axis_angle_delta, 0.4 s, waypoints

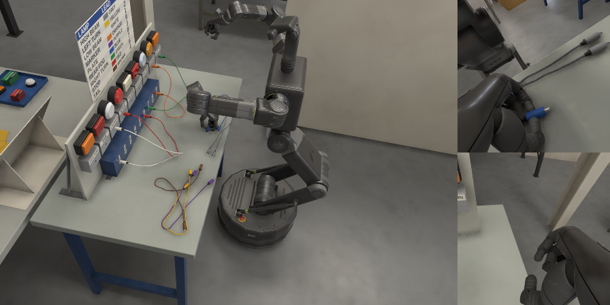R 448 -320 280, 22 27 -94, 78 -63 0, 12, tips 17 28 106, 17 66 108, 6 44 74, -10 40 66, -21 39 59. L 339 97 -5, 3 26 -97, 99 -13 0, 0, tips 18 -35 105, 19 -57 107, 6 -44 66, -10 -40 58, -21 -40 53. Base. Camera 57 1428 1299, 8 -68 -73, -98 -20 8

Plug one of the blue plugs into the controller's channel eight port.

right position: 0.0 0.0 0.0; gripper: 1.2; thumb: -0.1 -0.1 0.0; index: 0.0 0.0 0.0; middle: 0.0 0.0 0.0; ring: 0.0 0.0 0.0; little: 0.0 0.0 0.0
left position: 1.4 -0.5 4.0; rotation: 0.11 -0.23 -0.97 4.9; gripper: 0.0; thumb: 0.1 -1.0 -0.5; index: 0.2 1.0 -0.5; middle: 0.0 -0.1 -0.3; ring: 0.0 -0.1 -0.2; little: 0.0 -0.1 -0.2
base: 0.0 0.0 0.0
